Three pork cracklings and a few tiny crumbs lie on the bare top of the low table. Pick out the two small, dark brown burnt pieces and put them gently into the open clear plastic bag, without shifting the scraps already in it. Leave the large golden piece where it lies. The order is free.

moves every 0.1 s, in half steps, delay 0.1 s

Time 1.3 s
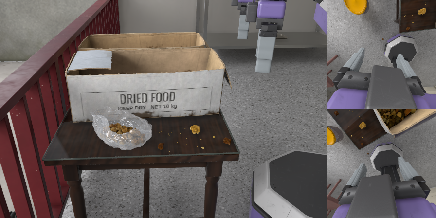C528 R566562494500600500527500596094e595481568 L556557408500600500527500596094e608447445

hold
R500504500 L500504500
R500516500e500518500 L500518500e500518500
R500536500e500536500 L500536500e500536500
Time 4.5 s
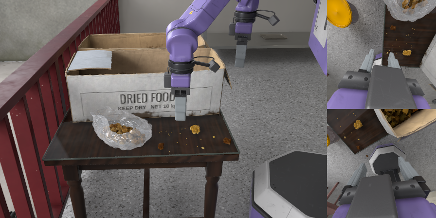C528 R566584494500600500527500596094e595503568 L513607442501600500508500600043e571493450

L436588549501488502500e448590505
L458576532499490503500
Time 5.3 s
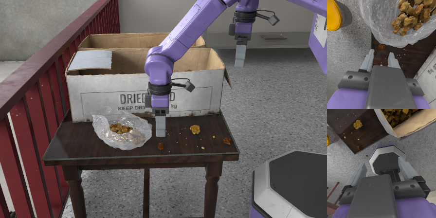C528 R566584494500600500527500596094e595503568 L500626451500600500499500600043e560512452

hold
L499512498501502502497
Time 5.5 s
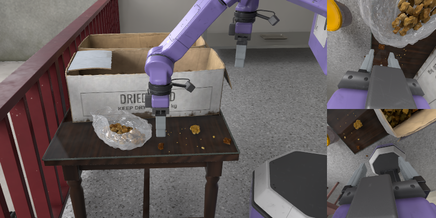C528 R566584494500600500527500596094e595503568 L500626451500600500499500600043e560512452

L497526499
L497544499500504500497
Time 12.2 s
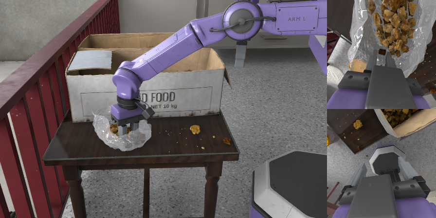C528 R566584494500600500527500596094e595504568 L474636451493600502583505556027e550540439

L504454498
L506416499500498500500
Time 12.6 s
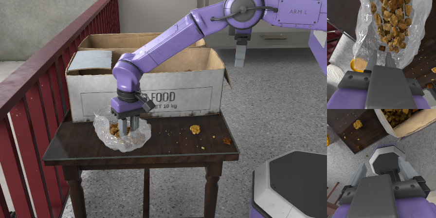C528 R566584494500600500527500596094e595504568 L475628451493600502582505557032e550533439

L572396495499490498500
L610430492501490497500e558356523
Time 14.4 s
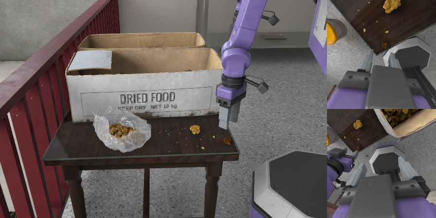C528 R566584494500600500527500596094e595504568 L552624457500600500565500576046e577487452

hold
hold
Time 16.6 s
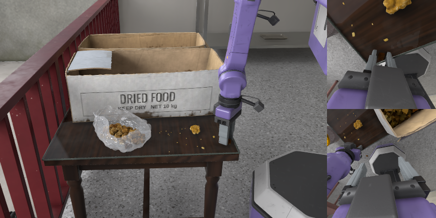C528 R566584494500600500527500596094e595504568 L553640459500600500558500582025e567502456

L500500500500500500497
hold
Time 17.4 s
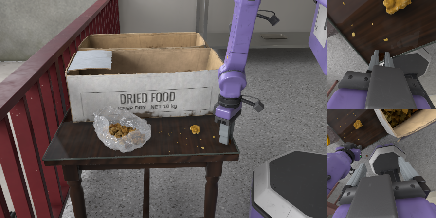C528 R566584494500600500527500596094e595504568 L553640459500600500558500582018e567502456

hold
L500496500
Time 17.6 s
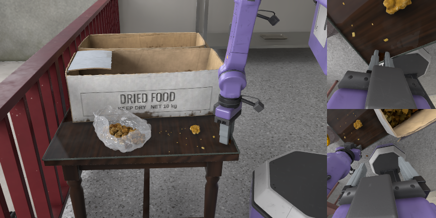C528 R566584494500600500527500596094e595504568 L553640459500600500558500582018e567502456

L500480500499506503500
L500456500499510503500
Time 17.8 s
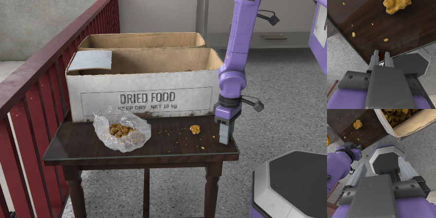C528 R566584494500600500527500596094e595504568 L553640459500600500558500582018e567502456

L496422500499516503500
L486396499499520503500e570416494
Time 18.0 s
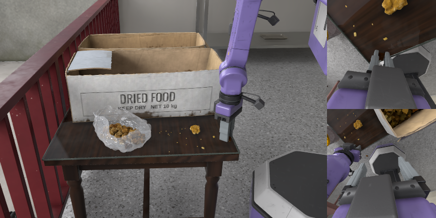C528 R566584494500600500527500596094e595504568 L553636459499600500560501580019e568500456

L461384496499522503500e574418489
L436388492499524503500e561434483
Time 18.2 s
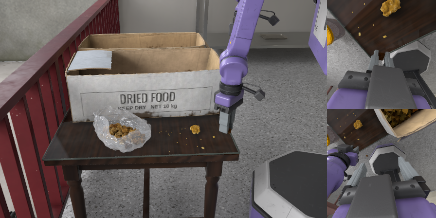C528 R566584494500600500527500596094e595504568 L551627459498600500565501576019e573493455

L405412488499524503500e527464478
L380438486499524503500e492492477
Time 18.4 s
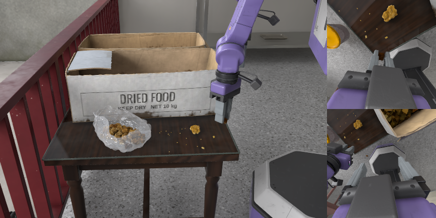C528 R566584494500600500527500596094e595504568 L546618459497600500570502572020e579487454

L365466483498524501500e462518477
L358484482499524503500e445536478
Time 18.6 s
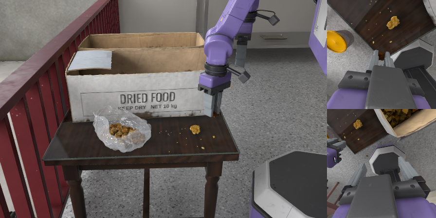C528 R566584494500600500527500596094e595503568 L536613458497600500574502567020e580485452

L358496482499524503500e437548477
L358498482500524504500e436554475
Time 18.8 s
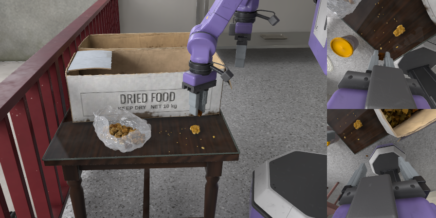C528 R566584494500600500527500596094e595503568 L525612456497600500579502562020e576487450

L358500482500524504500
L355500481500524504500
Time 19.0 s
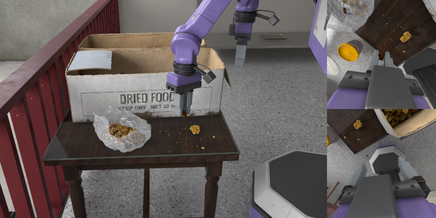C528 R566584494500600500527500596094e595503568 L513612455496600500583503556019e570492448

L356500483500524504500
L356500483498524505500
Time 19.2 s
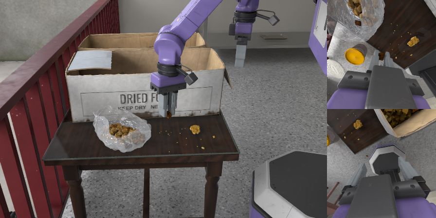C528 R566584494500600500527500596094e595504568 L502612453496600501586503550018e565497445

L366502484498524505500
L379504487500522504500
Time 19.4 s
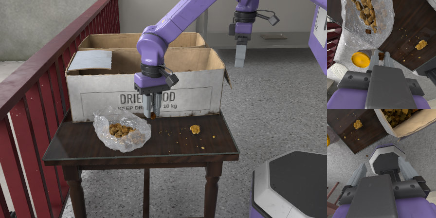C528 R566584494500600500527500596094e595504568 L490612452495600501590504544018e560503442

L407510489500520504500
L437516493500516504500
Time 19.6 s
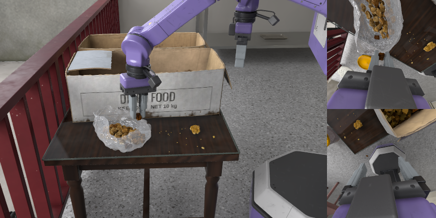C528 R566584494500600500527500596094e595504568 L480612450494600501592505538018e555511440

L467516498
hold
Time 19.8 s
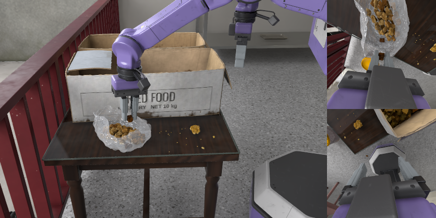C528 R566584494500600500527500596094e595504568 L476613449493600501594506534018e553518438

L496504500501502502500
hold
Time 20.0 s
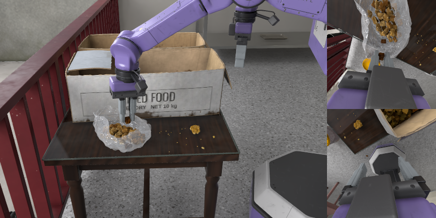C528 R566584494500600500527500596094e595504568 L475614450493600501594506533018e552520438

hold
hold
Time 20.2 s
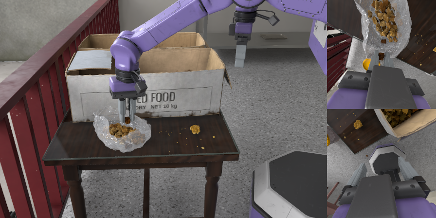C528 R566584494500600500527500596094e595504568 L474614449493600501594507533018e552520437

hold
hold
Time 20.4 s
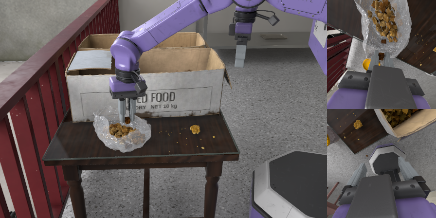C528 R566584494500600500527500596094e595504568 L474614449493600501594507533018e552520437

L499518503
L497540504
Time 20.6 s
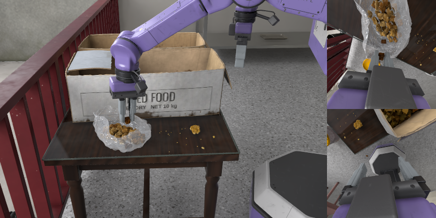C528 R566584494500600500527500596094e595504568 L474614449492600501594507533018e552520437

L496566502
L496580500
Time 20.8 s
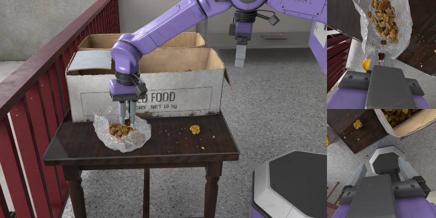C528 R566584494500600500527500596094e595504568 L474618450493600501594507533018e551522438

L496580500
L496574502500500500500
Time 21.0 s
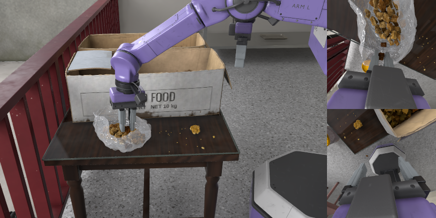C528 R566584494500600500527500596094e595504568 L474624450493600501594506533018e551527438

L496558502
L498544501
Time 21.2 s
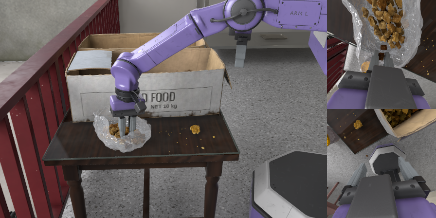C528 R566584494500600500527500596094e595504568 L473630450493600501594506533018e550533437

L498526501500500500500
L498512501500500500506
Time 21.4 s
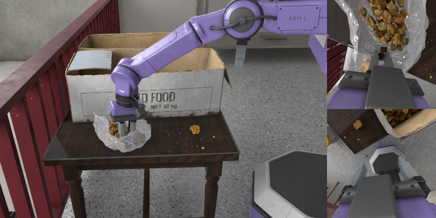C528 R566584494500600500527500596094e595504568 L473634450493600501594506533018e550538437

L498504501
hold
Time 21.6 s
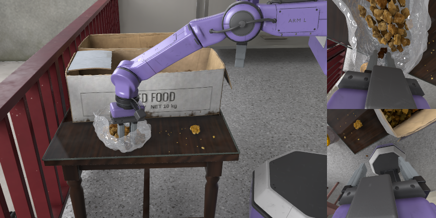C528 R566584494500600500527500596094e595504568 L473635450493600501594506533024e550540437

hold
hold
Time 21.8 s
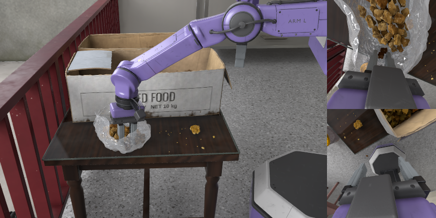C528 R566584494500600500527500596094e595504568 L473635450493600501594506533024e550540437

hold
L502482499
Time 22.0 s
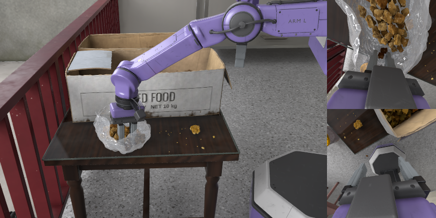C528 R566584494500600500527500596094e595504568 L473635450493600501594506533024e550540437

L504462498
L504430500
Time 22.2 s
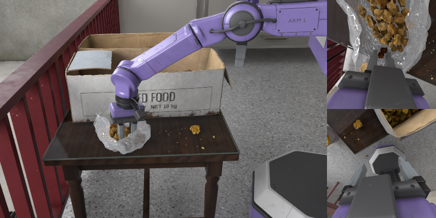C528 R566584494500600500527500596094e595504568 L473634450493600501594506533024e550540437

L508404498500500500540
L516386496500500500540
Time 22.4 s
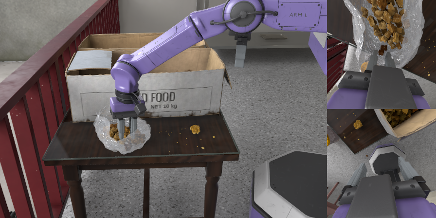C528 R566584494500600500527500596094e595504568 L473628450493600501594506533024e550535437

L527380495500500500540e523380505
L543394490499500498529
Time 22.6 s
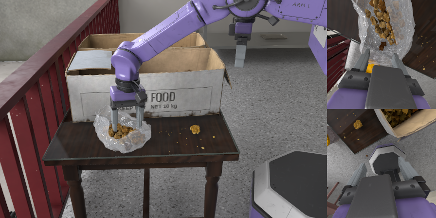C528 R566584494500600500527500596094e595504568 L475619450492600501594507533069e551526437

L552412490
L552438490
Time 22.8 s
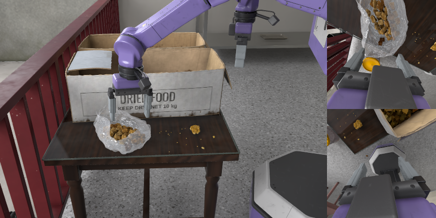C528 R566584494500600500527500596094e595504568 L478610449492600501594507533094e553516438

L543460490
L527478495
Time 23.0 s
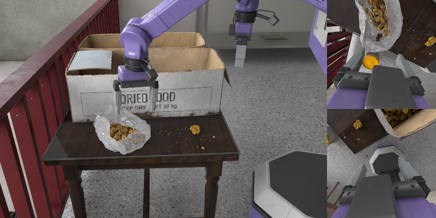C528 R566584494500600500527500596094e595504568 L482605448493600501594507533094e556508438

hold
hold
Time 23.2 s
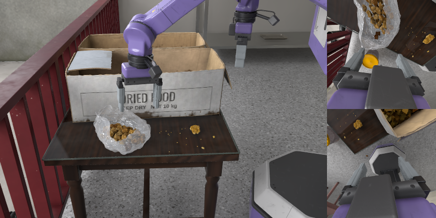C528 R566584494500600500527500596094e595504568 L484603448493600501594506533094e558504438

hold
L500500500
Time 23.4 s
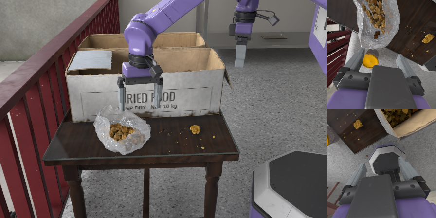C528 R566584494500600500527500596094e595504568 L485603448493600501594506533094e558503438

hold
hold
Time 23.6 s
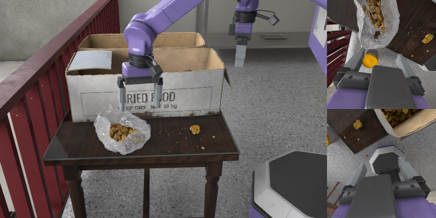C528 R566584494500600500527500596094e595503568 L485603448493600501594506533094e558503438

hold
hold
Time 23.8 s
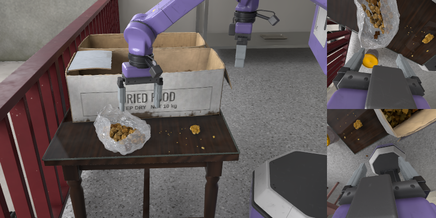C528 R566584494500600500527500596094e595503568 L485603448493600501594506533094e558503438

hold
hold
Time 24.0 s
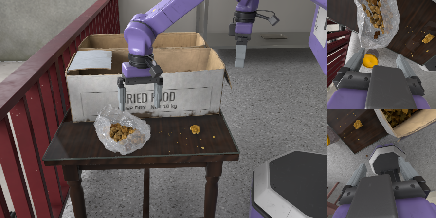C528 R566584494500600500527500596094e595503568 L485603448493600501594506533094e558503438

hold
hold
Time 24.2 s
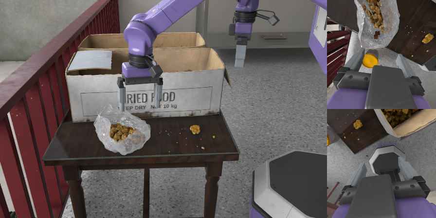C528 R566584494500600500527500596094e595503568 L485603448493600501594506533094e558503438

hold
hold
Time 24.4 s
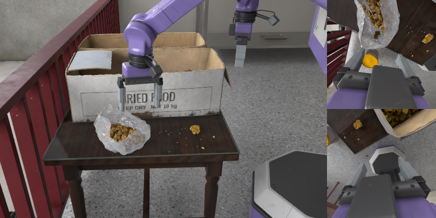C528 R566584494500600500527500596094e595503568 L485603448493600501594506533094e558503438

hold
hold
